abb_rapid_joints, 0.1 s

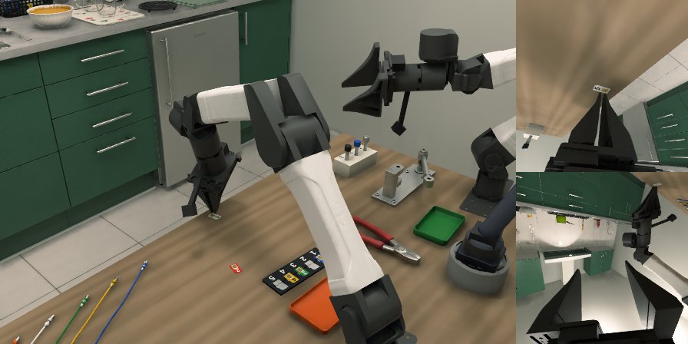R joints 28 -41 151 -14 87 -19, 360 -146 217, 85 51 -8, -51 80 -33, 75. L joints 17 43 69 58 72 -58, 506 141 18, 8 -35 -93, 97 23 0, 5. Camera -110 805 630, 52 -69 -50, -80 -60 0
T_ROB_R: MoveAbsJ [28.4,-41.5,150.8,-14.5,87.5,-19.4], vmax, fine, tool0;
T_ROB_R: g_MoveTo 75.0;
T_ROB_L: MoveAbsJ [17.4,42.7,68.7,57.6,71.7,-57.7], vmax, fine, tool0;
T_ROB_L: g_MoveTo 4.8;

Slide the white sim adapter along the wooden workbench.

T_ROB_L: MoveAbsJ [17.6,41.3,71.1,54.2,73.3,-49.8], vmax, fine, tool0;
T_ROB_L: g_MoveTo 5.1;
